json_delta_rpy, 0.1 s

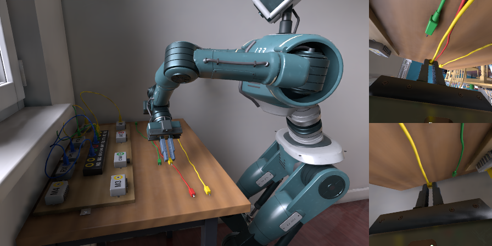R 507 -280 819, 18 -71 -68, 98 21 4, 11. L 403 144 811, -22 70 -68, -94 -34 -5, 11. Base. Camera 342 861 1155, 2 -95 -30, -100 -2 0

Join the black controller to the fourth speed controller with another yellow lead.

{"right": {"position": {"x": 3.6, "y": 11.6, "z": 13.8}, "rotation": {"roll": 3.1, "pitch": -1.4, "yaw": -2.4}, "grip": 0.00}, "left": {"position": {"x": 6.3, "y": 2.6, "z": 12.8}, "rotation": {"roll": -2.0, "pitch": -2.8, "yaw": 2.4}, "grip": 0.00}}
